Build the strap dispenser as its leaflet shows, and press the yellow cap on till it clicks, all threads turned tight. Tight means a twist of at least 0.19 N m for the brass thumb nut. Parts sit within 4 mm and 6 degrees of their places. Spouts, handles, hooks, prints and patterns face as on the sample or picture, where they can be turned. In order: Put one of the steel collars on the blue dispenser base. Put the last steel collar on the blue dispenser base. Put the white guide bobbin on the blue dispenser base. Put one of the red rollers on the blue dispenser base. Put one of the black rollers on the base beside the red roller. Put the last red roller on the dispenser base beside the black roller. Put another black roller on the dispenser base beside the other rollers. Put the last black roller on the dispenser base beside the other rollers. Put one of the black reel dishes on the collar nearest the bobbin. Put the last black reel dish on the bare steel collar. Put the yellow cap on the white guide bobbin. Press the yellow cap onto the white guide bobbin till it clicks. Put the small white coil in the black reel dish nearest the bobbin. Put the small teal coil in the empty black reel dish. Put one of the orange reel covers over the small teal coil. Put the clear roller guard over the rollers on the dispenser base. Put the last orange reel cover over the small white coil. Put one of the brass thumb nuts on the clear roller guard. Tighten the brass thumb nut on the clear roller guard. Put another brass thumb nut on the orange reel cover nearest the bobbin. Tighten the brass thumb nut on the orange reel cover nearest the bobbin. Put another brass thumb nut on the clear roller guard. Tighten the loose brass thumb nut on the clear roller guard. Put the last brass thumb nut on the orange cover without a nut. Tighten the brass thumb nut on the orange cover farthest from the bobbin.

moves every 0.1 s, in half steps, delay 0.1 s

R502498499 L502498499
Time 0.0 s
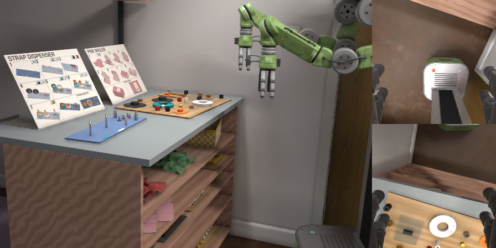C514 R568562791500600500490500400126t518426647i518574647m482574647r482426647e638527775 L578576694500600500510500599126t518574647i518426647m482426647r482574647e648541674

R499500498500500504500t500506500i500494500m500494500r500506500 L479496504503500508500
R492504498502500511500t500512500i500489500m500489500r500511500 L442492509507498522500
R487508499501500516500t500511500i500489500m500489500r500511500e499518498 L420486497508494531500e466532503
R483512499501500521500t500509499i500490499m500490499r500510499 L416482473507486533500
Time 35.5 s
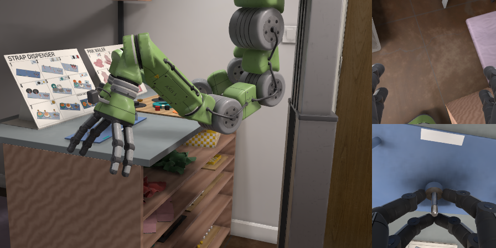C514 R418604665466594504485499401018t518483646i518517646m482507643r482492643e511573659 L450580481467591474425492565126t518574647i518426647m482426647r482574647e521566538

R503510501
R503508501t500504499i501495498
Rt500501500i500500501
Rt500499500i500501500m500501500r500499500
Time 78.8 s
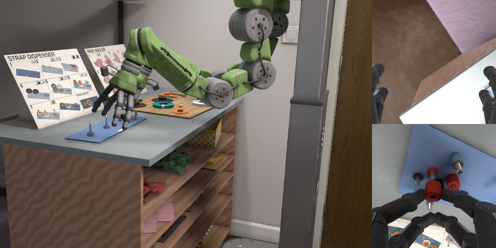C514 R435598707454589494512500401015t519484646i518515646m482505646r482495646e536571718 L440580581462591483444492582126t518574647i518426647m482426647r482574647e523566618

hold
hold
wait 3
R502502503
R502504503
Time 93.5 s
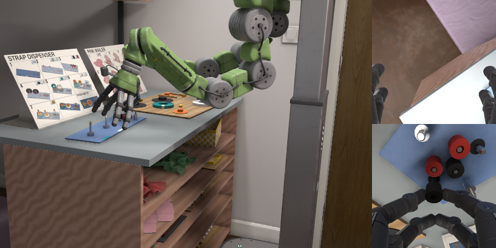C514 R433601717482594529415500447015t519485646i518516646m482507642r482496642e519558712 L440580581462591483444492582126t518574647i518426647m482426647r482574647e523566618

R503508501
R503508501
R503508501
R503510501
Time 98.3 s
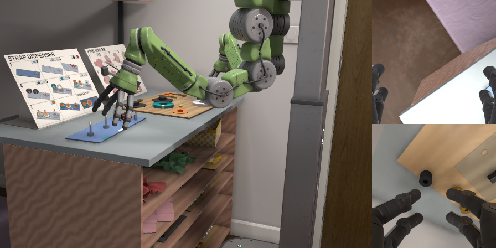C514 R543595839488594532406500467033t519476646i518524647m482525647r482476647e573576758 L440580581462591483444492582126t518574647i518426647m482426647r482574647e523566618

R506518501
R501508497
hold
hold
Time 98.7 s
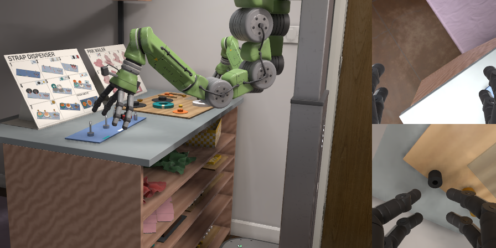C514 R544598840489594532406500467033t519476646i518524647m482525647r482476647e574577757 L440580581462591483444492582126t518574647i518426647m482426647r482574647e523566618

hold
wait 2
R501498497
hold
hold
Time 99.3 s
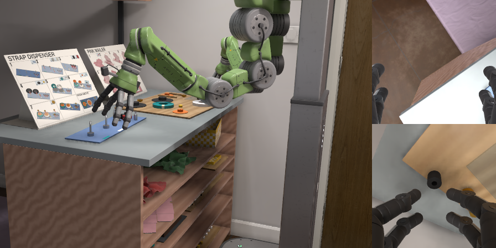C514 R544598840489594532406500467033t519476646i518524647m482525647r482476647e574577757 L440580581462591483444492582126t518574647i518426647m482426647r482574647e523566618

R502500499
hold
R502500499
R502508499
R501516497
R501522497
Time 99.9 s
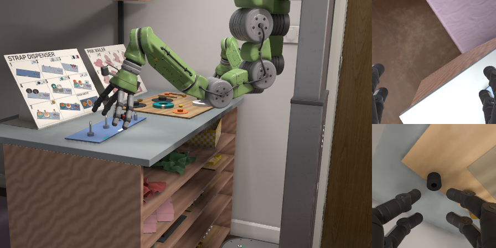C514 R544600840489594532406500467033t519476646i518524647m482525647r482476647e574578756 L440580581462591483444492582126t518574647i518426647m482426647r482574647e523566618

R501524497t500502500i500496500m500497500r500503500
R502520499t500504500i500494500m500495500r500505500
R502514499t500504500
R502508499t500504500i500494499m500495500r500505500
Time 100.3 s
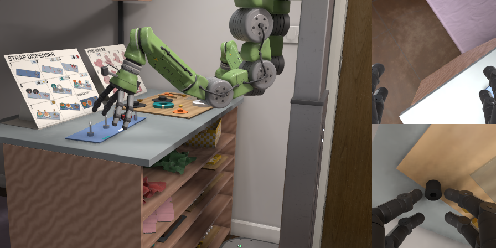C514 R544605839489594532406500467024t519479646i518520647m482521647r482480647e575580755 L440580581462591483444492582126t518574647i518426647m482426647r482574647e523566618

Rt500504500m500495500r500505500
Rt500504500i500497500m500495500
Rt500502500i500495499m500496499r500504499
Rt500507497i500486495m500489495r500511495
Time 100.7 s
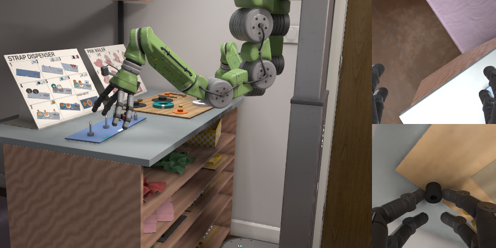C514 R544605839489594532406500467019t519482647i518518647m482515646r482485646e575580754 L440580581462591483444492582126t518574647i518426647m482426647r482574647e523566618

Rt500513494i500478490m500482491r500518491
Rt500515493i500478490m500483492r500517492
Rt500517493i500478490m500488495r500512495
Rt500516494
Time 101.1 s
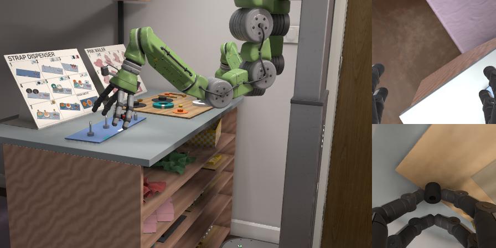C514 R544605840489594532406500467016t519483646i518515646m482506642r482494642e575580754 L440580581462591483444492582126t518574647i518426647m482426647r482574647e523566618

hold
hold
R501482497
R497462492500498500500
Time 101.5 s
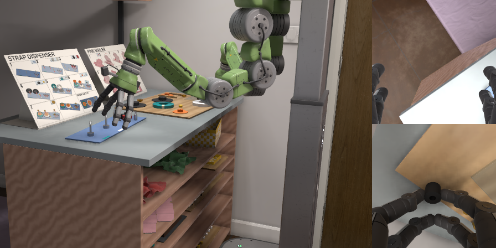C514 R544604839489594532406500467016t519483646i518515646m482506642r482495642e574580755 L440580581462591483444492582126t518574647i518426647m482426647r482574647e523566618

R479454471500490500500
R458458446500484500500
R443474429500478500500
R438490421500474500500
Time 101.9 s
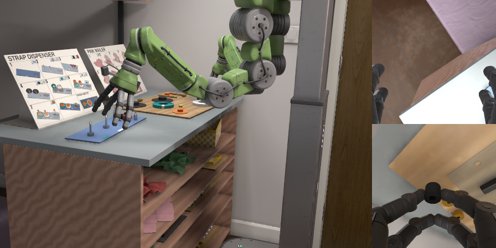C514 R535596829485594531410500456016t519483646i518515646m482506642r482495642e573578751 L440580581462591483444492582126t518574647i518426647m482426647r482574647e523566618

R436498418500474500500
R436498418498474501500
R436500418498472501500
R436498418498472501500
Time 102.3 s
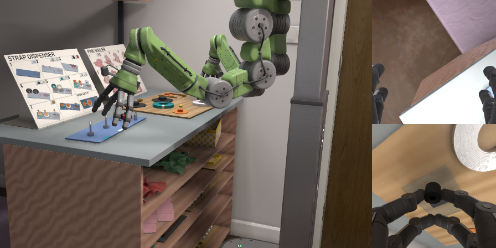C514 R520595811479594528421501439016t519483646i518515646m482506642r482495642e571580743 L440580581462591483444492582126t518574647i518426647m482426647r482574647e523566618

R436498418498474501500
R437500419498474501500
R436498418498474501500
R436498418498474501500
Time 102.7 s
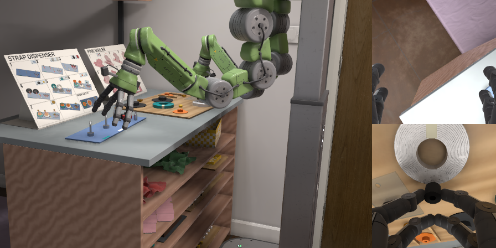C514 R505595793475594523434501425016t519483646i518515646m482506642r482495642e569580738 L440580581462591483444492582126t518574647i518426647m482426647r482574647e523566618

R437498419498474501500
R438498418498472501500
R437498417498472501500
R437498419498474501500
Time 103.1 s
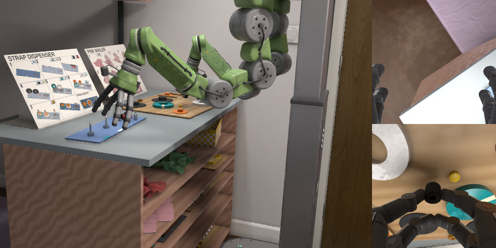C514 R490595775471594517451501413016t519483646i518515646m482506642r482495642e565580735 L440580581462591483444492582126t518574647i518426647m482426647r482574647e523566618

R437498419498474501500
R438498418499474503500
R438498418499474503500
R438498418498472501500
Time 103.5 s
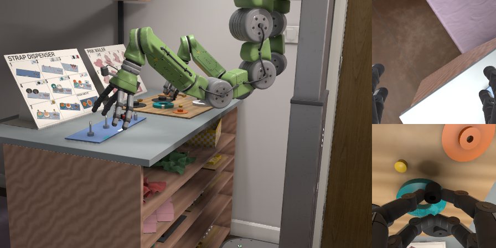C514 R476595757468594511469501405016t519483646i518515646m482506642r482495642e557579732 L440580581462591483444492582126t518574647i518426647m482426647r482574647e523566618

R438498418498472501500
R437498419498474501500
R437498419498474501500
R438498418499474503500
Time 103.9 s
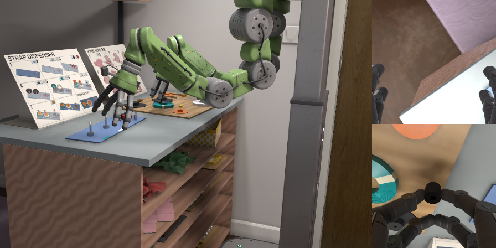C514 R461595739467594504489500401016t519483646i518515646m482506642r482495642e547576728 L440580581462591483444492582126t518574647i518426647m482426647r482574647e523566618

R438496418499472503500
R438496418498472501500
R438496418498474501500t500516493i500479492
R438496421499474503500
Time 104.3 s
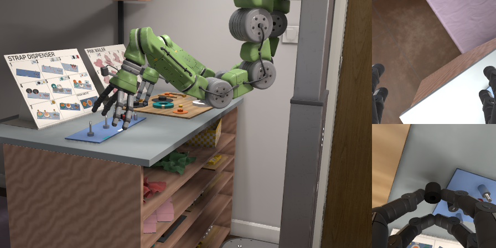C514 R446595720467594497509500400016t519483646i518515646m482506642r482495642e536571723 L440580581462591483444492582126t518574647i518426647m482426647r482574647e523566618

R438496421499474503500
R441498422498474501500
R444498427498476501500
R450498437499478503500
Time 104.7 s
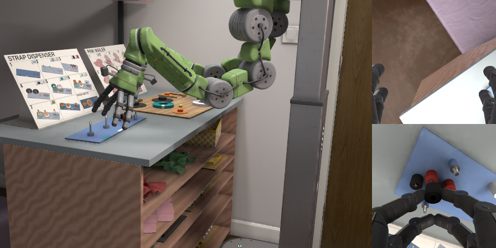C514 R433595702468594491528500404016t519483646i518515646m482506642r482495642e525562716 L440580581462591483444492582126t518574647i518426647m482426647r482574647e523566618

R463502453499484503500
R475510468499490503500
R489516486499494503500
R499518498
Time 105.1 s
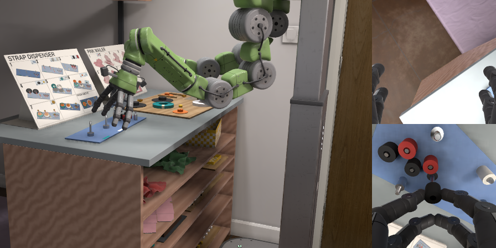C514 R426597694468594488537500407016t519483646i518515646m482506642r482495642e520558713 L440580581462591483444492582126t518574647i518426647m482426647r482574647e523566618

R503512505498500501500
hold
hold
hold
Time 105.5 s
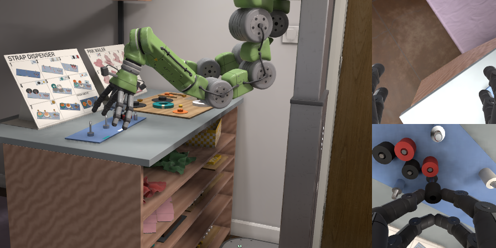C514 R426599694468594487537500407016t519483646i518515646m482506642r482495642e520559714 L440580581462591483444492582126t518574647i518426647m482426647r482574647e523566618

hold
hold
R502498503
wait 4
R504500502i500478490
R504502502
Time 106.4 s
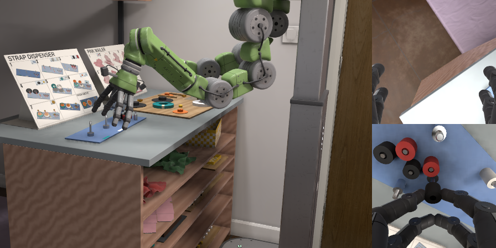C514 R426599695468594487537500407016t519483646i518515646m482506642r482495642e520559714 L440580581462591483444492582126t518574647i518426647m482426647r482574647e523566618

R503504501
R503504501
R503506501
R501508502
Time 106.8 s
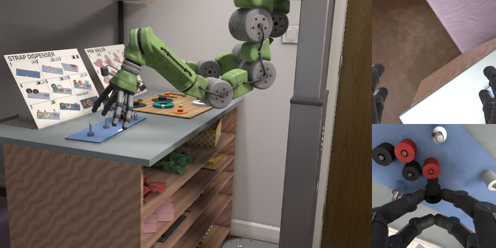C514 R426600695468594487537500407016t519483646i518515646m482506642r482495642e521559714 L440580581462591483444492582126t518574647i518426647m482426647r482574647e523566618

R501510502
R504510502
R506510501
R503508501
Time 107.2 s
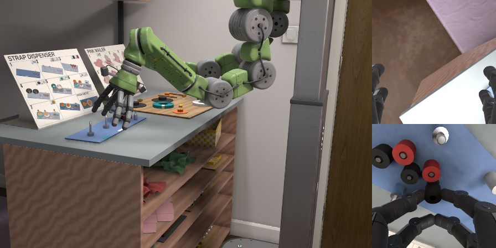C514 R426603695468594487537500407016t519483646i518515646m482506642r482495642e521560714 L440580581462591483444492582126t518574647i518426647m482426647r482574647e523566618

R503510501
R504508502t500508497i500489496m500494498r500506498
R504504502t500501500i500499500m500499500r500501500
Rt500499500i500501500m500501500r500499500
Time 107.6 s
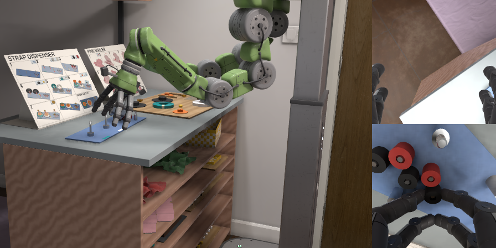C514 R426605695468594487537500407017t518483646i518516647m482506643r482494643e521560714 L440580581462591483444492582126t518574647i518426647m482426647r482574647e523566618

Rt500499500i500501500m500501500r500499500
R502498503t500498499i500501499m500502499r500498499
Rt500498500i500502500m500503500r500497500
Rt500497500i500503500m500504500r500496500
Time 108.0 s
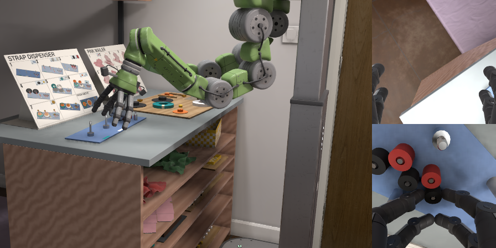C514 R426605695468594487537500407021t518480646i518518647m482508643r482492643e521561714 L440580581462591483444492582126t518574647i518426647m482426647r482574647e523566618

Rt500499500m500503500r500497500
Ri500503500m500506501r500494501
R503488501m500508503r500492503
R503470501t500499500m500508503r500491503
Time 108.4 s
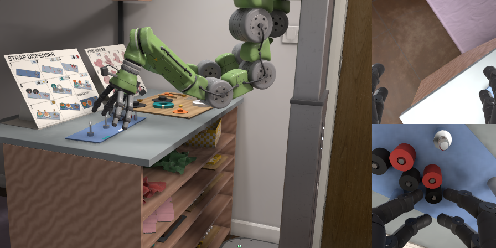C514 R426605695468594487537500407026t518479646i518521647m482513643r482487643e521560714 L440580581462591483444492582126t518574647i518426647m482426647r482574647e523566618

R503450512500502500500t500495500i500505500m500511502r500489502
R505434530500508500500t500489500i500511500m500514501r500486501
R506442558500516500500t500489501i500511500m500513501r500487501
R507470586500522500500i500508500
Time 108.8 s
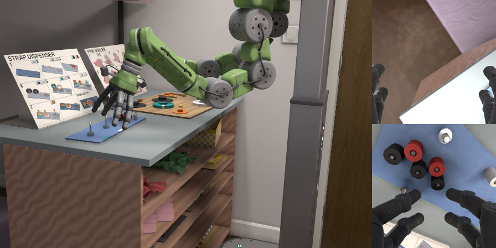C514 R426593699467594489533500406041t518471646i518528647m482527646r482473646e520558716 L440580581462591483444492582126t518574647i518426647m482426647r482574647e523566618

R511494602500526500500t500497500m500505500r500495500
R510502605500528500500
R508502606500528500500m500501500
R510502605500528500500
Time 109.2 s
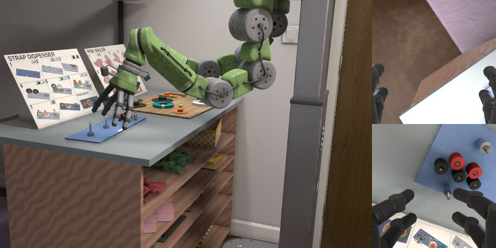C514 R428592722465594495514500401051t518466647i518534647m482534646r482466646e523560725 L440580581462591483444492582126t518574647i518426647m482426647r482574647e523566618

R512502604500528500500
R510502605502528499500
R510504605502528499500
R510504605500528500500
